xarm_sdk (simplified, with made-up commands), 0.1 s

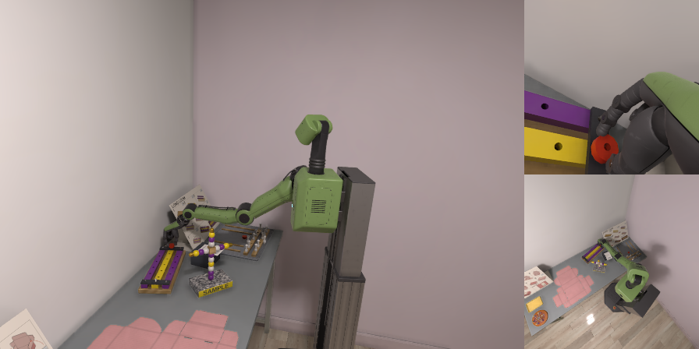R 714 -290 73, 0 0 -100, 95 -31 0, 6, tips 3 30 124, 27 59 125, 7 45 69, -10 42 62. Base. Camera 305 1237 895, -3 -96 -26, -100 1 6
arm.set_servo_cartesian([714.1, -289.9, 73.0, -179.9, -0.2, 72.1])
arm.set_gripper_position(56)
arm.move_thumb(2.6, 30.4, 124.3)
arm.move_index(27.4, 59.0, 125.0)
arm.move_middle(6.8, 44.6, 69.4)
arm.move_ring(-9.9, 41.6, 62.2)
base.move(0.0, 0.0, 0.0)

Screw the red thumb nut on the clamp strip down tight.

arm.set_servo_cartesian([713.8, -289.8, 72.6, -179.9, -0.2, 72.1])
arm.set_gripper_position(0)
arm.move_thumb(15.5, 38.4, 121.3)
arm.move_index(20.4, 52.0, 121.0)
arm.move_middle(6.8, 44.6, 68.7)
arm.move_ring(-9.9, 41.6, 62.3)
